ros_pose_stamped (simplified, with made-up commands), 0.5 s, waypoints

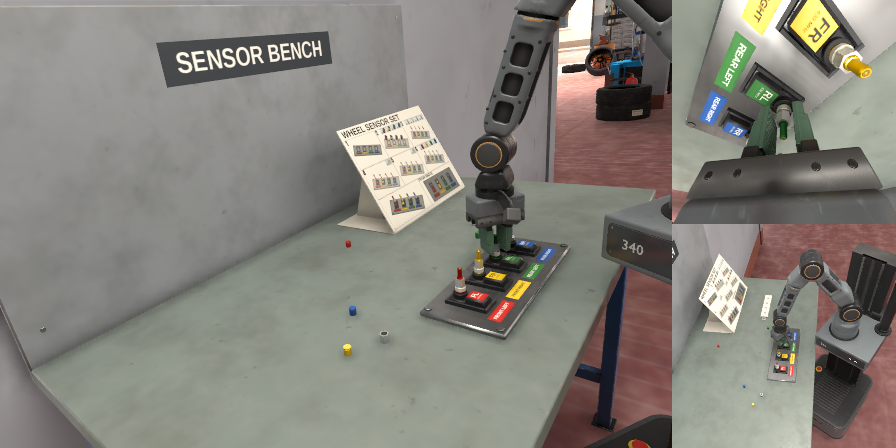R 263 -269 54, 0 0 -100, 98 -19 -1, 23. Base. Camera 794 404 435, -28 -90 -34, -93 34 -13
pose: {position: {x: 0.2631, y: -0.2694, z: 0.0544}, orientation: {x: -0.772, y: -0.635, z: 0.001, w: 0.003}}
gripper: {position: 0.0230}
base: {forward: 0.0000, left: 0.0000, turn_left: 0.000}

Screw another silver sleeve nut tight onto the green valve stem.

pose: {position: {x: 0.2629, y: -0.2692, z: 0.0544}, orientation: {x: -0.774, y: -0.633, z: 0.001, w: 0.003}}
gripper: {position: 0.0009}
base: {forward: 0.0002, left: 0.0000, turn_left: 0.001}
